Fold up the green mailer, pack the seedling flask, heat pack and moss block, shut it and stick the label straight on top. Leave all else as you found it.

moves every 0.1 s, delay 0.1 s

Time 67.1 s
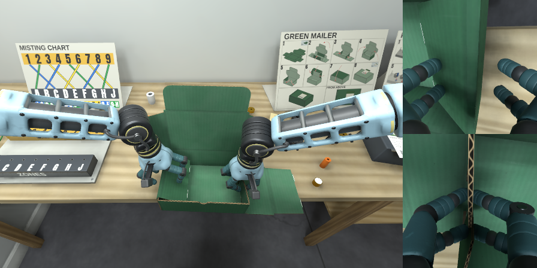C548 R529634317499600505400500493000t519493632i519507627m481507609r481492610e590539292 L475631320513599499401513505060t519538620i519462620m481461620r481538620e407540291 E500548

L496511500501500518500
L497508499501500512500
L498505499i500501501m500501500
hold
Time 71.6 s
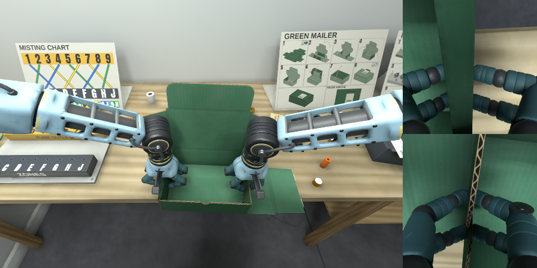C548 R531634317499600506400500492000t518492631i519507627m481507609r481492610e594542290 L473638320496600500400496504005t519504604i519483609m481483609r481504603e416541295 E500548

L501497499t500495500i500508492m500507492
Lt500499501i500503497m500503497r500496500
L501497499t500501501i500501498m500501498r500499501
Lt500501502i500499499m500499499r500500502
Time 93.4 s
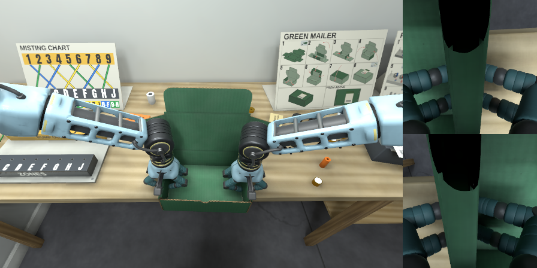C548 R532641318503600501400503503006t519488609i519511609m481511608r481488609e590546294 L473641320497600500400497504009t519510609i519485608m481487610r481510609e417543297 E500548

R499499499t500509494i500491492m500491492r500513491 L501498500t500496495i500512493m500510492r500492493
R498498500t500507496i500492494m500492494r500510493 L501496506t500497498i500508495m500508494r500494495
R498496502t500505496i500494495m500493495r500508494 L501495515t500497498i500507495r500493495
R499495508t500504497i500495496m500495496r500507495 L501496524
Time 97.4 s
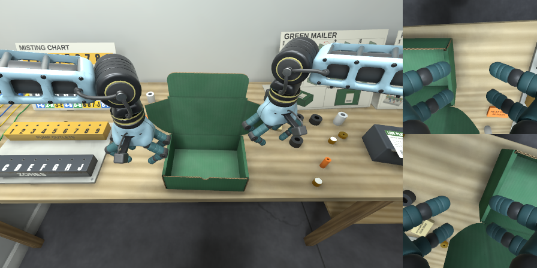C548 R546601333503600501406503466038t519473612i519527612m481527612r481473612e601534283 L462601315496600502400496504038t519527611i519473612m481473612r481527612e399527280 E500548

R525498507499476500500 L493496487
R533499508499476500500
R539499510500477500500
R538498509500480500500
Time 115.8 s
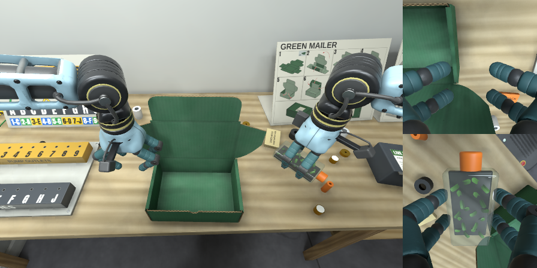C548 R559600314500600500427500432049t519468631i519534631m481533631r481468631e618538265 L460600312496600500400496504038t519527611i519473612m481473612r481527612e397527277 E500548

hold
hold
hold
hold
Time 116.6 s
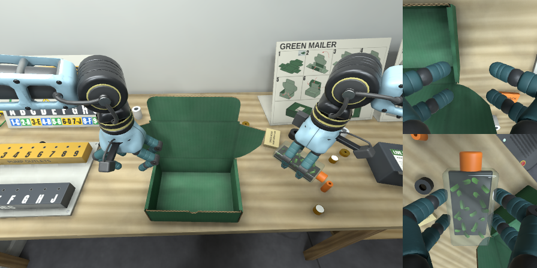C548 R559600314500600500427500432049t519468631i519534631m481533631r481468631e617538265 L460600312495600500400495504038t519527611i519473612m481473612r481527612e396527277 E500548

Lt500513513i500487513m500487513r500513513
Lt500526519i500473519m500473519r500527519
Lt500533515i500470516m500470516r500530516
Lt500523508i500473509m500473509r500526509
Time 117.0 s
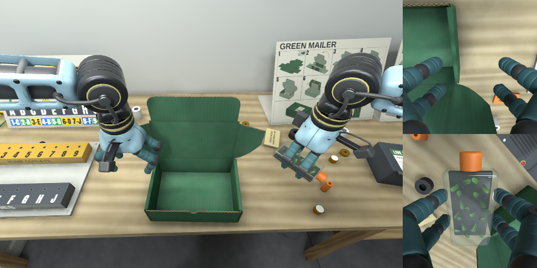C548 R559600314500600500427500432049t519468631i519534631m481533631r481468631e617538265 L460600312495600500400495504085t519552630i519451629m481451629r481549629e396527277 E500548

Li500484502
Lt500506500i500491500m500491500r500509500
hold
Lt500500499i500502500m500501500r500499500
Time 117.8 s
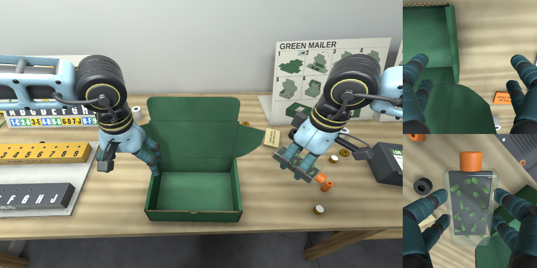C548 R556601312500600500424500435049t519468631i519534631m481533631r481468631e617538265 L458600313495600500401495510090t519553631i519446631m481446631r481554631e395527277 E500548

R464504476500515500500 L479501506500516500500t500496500i500504500m500504500r500496500
R456505475500518500500 L475501508500519500500t500496500i500505500m500505500r500495500
R449505481500521500500 L472502509500522499500t500496501i500504501m500504501r500496501
R445505489500522501500e462484537 L471501510500523499500t500499500i500501500m500501500r500499500
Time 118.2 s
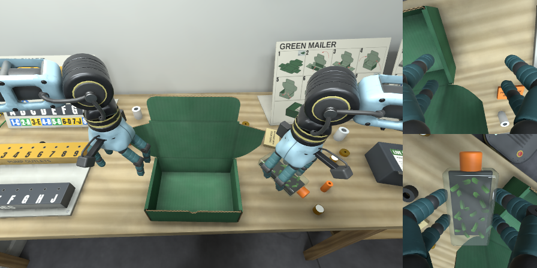C548 R544602305501600500414501450049t519468631i519534631m481533631r481468631e611535272 L451601315496600501404496529080t519548631i519451631m481451631r481549631e390530273 E500548

R443505500500523501500e455483539 L472501510499523500500i500501500m500501500r500498500
R443505509500522501500 L474501510499523500500t500501500
R444507514500522501500 L478502509500523500500
R445509516500522501500 L482502508500524500500
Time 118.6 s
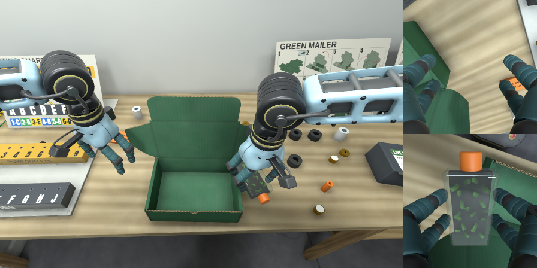C548 R525604307501600500403501474049t519468631i519534631m481533631r481468631e595530285 L442601319498600501415498553079t519548631i519452631m481452631r481547631e386534269 E500548

R450510515501521501500 L487501506500524500500
R456510513501519501500 L492500505500523500500
R467508509501514502500 L495500504500523500500
R477506507501510502500 L496501504500523500500e501500501
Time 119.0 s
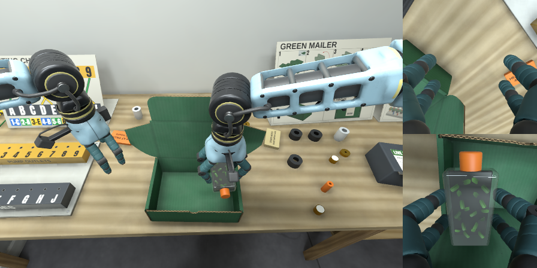C548 R510608312501600499400501496049t519468631i519534631m481533631r481468631e580530293 L439602321498600501433498574079t519548631i519453631m481452631r481547631e385536268 E500548

R487503504501506501500 L496501506500523500500
L495502510500523500500
L493503518500523500500
L490504527500523500500
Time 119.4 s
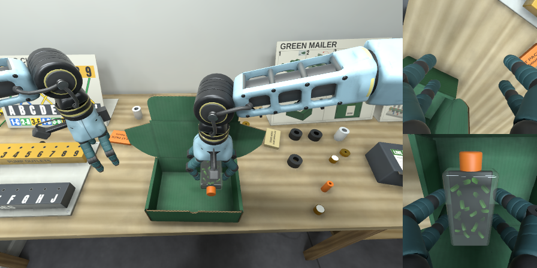C548 R506609313501600500400501501049t519468631i519534631m481533631r481468631e577531295 L436603326499600501459499591079t519548631i519453631m481452631r481547631e385536269 E500548

R501500499 L487505538500523500500
L485506548500523500500
L483507555500523500500
L482508559501523500500
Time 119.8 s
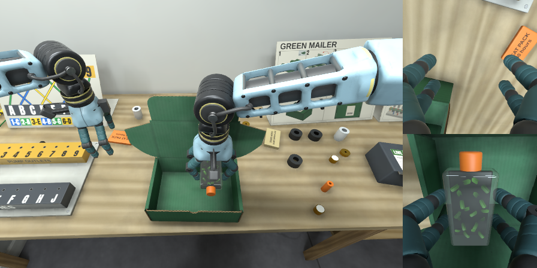C548 R506609313501600500400501501049t519468631i519534631m481533631r481468631e577531295 L431605342500600499485501599079t519548631i519453631m481452631r481547631e391537276 E500548

L482509558501523500500
L483512555501522500500e534512533
L485517548502519500500
L489525538502515500500
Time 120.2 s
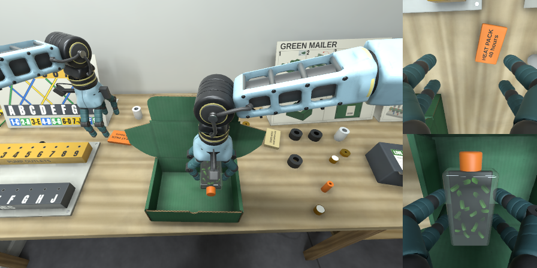C548 R506609313501600500400501501049t519468631i519534631m481533631r481468631e577531294 L425609358500600498508501600079t519548631i519453631m481452631r481547631e401542287 E500548

L493531526502510500500
L496534514
L498530506
L500523501
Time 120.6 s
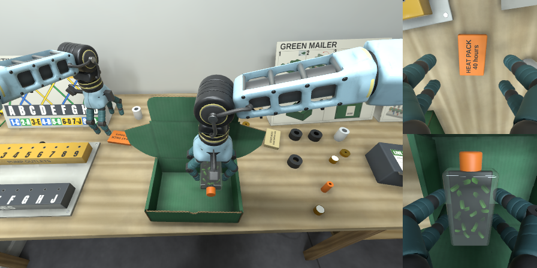C548 R506609313500600500400500501049t519468631i519534631m481533631r481468631e577531294 L423621366501600499517501599079t519548631i519453631m481452631r481547631e407549292 E500548

L501514499
hold
hold
hold
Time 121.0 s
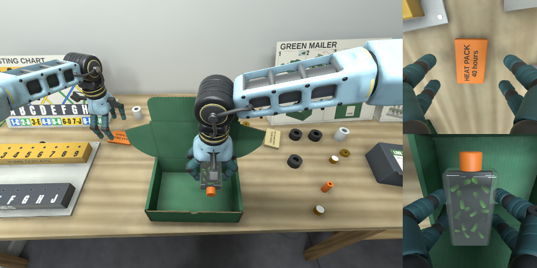C548 R506609313500600500400500501049t519468631i519534631m481533631r481468631e577531294 L423624366500600500517500599079t519548631i519453631m481452631r481547631e408550292 E500548

hold
hold
hold
R502499499
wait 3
R501507499
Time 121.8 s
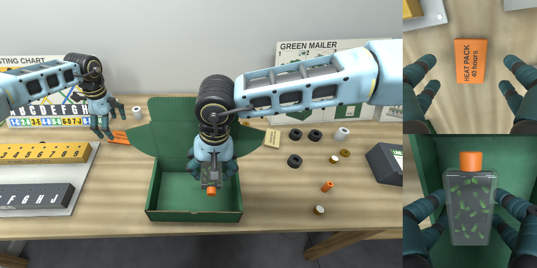C548 R506609313500600500400500501049t519468631i519534631m481533631r481468631e577531294 L423624366500600500516500599079t519548631i519453631m481452631r481547631e408550292 E500548

R501517499e495504503
R500531498e488500503
R500541498e481496503
R501546498e475497504 L501499499
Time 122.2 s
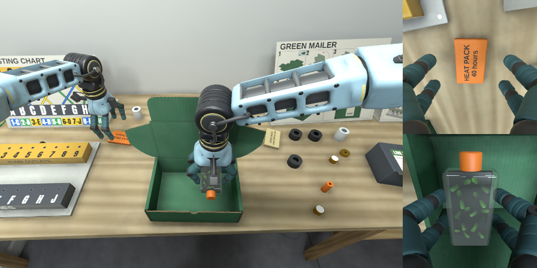C548 R506618313501600500400501501049t519468631i519534631m481533631r481468631e573531295 L423624366500600500517500599079t519548631i519453631m481452631r481547631e407550292 E500548

R501545499e473499504
R501539499e475501504
R501532499e479502503
R501522499e485502502 L501498498
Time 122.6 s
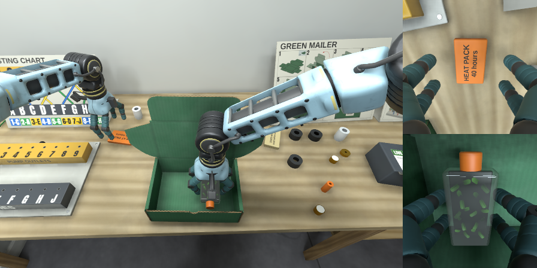C548 R506633313501600500400501501049t519468631i519534631m481533631r481468631e565531296 L423624366500600500517500599079t519548631i519453631m481452631r481547631e408550292 E500548

R502514498e490503502
R501507499i500480496r500521495e495502501
hold
hold
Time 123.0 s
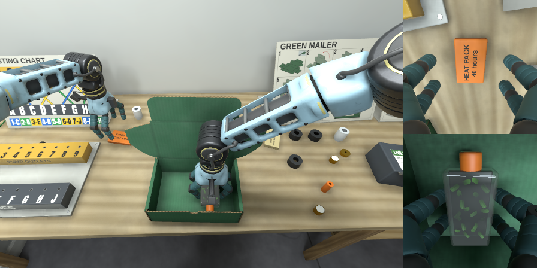C548 R506636313500600500400500501049t519468631i519534631m481533631r481468631e562531297 L423624366500600500517500599079t519548631i519453631m481452631r481547631e408550292 E500548

hold
Rt500510499i500484498m500484497r500516497
Rt500503499i500495499m500495499r500505499
Rt500499500i500501500m500501500r500499500
Rt500497500i500503500m500503500r500497500
Rt500495500i500505500m500505500r500495500
Rt500490500i500509500m500509500r500490500
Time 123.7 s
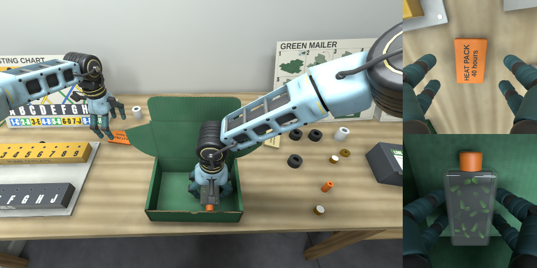C548 R506636313500600500400500501055t519465631i519537631m481536631r481465631e562531297 L423624366500600500516500599079t519548631i519453631m481452631r481547631e408550292 E500548

Ri500507500m500507500r500492500
Rt500495500i500504500r500495500
Rm500501500
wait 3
R501499498
R501494498
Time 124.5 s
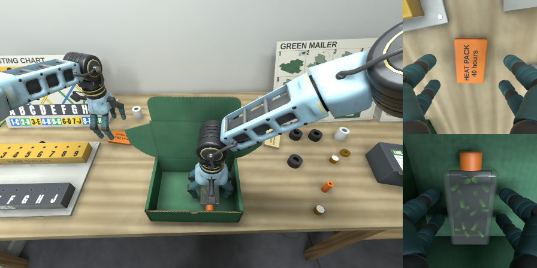C548 R506636313500600500400500501069t519457631i519543631m481543631r481458631e562531297 L423624366500600500517500599079t519548631i519453631m481452631r481547631e408550292 E500548

R501487499
R501472499
R501459499
R501447499
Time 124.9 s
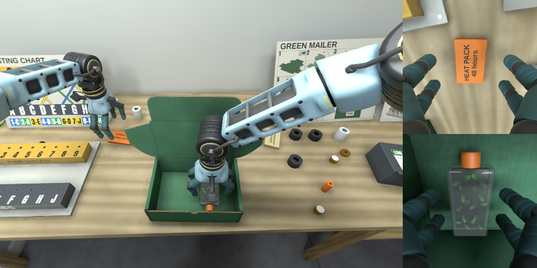C548 R506628312500600500400500501069t519457631i519543631m481543631r481458631e565527295 L423624366501600500517500599079t519548631i519453631m481452631r481547631e408550292 E500548

R501442499
R501447499
R501459499
R501475499
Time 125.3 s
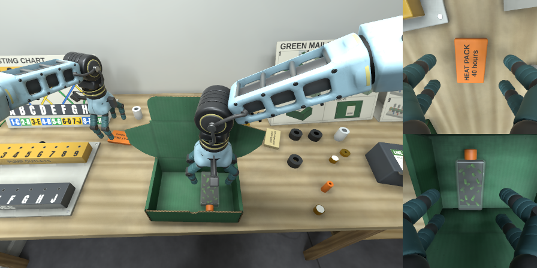C548 R506611313500600501400500501069t519457631i519543631m481543631r481458631e570519290 L423624366500600500516500599079t519548631i519453631m481452631r481547631e408550292 E500548

hold
hold
hold
hold
R507499497t500497500i500503500m500504500r500496500
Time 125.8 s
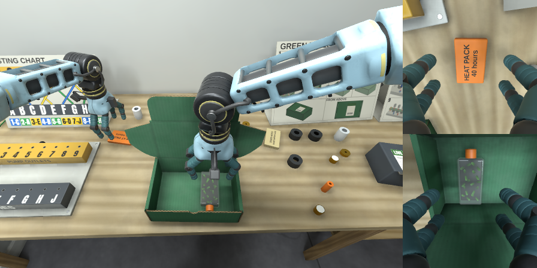C548 R506608313500600500400500501069t519457631i519543631m481543631r481458631e571518290 L423624366500600500517500599079t519548631i519453631m481452631r481547631e408550292 E500548

R514499495500501500500
R528498492500502500500i500503500m500503500
R540497488500503500500
R552496485500504500500
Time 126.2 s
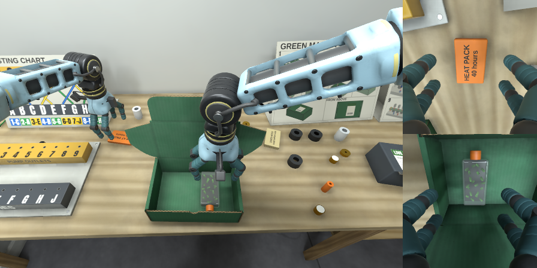C548 R512607311500600500400500503074t519455631i519545631m481546631r481454631e578517287 L423624366501600500517500599079t519548631i519453631m481452631r481547631e408550292 E500548

R559495483500504500500
R564495482500504500500
R565495482499504499500
R563495485499504499500e559520462
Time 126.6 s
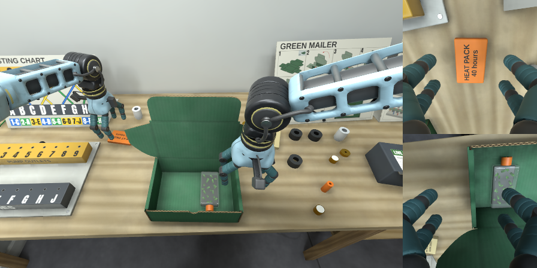C548 R534606305499600501400499508075t519454631i519546631m481546631r481454631e596516276 L423624366500600500517500599079t519548631i519453631m481452631r481547631e408550292 E500548

R560494490499505499500e559536462
R557492502499505499500e553547467
R554490516500506499500e540546473
R551489530500506498500e526538483
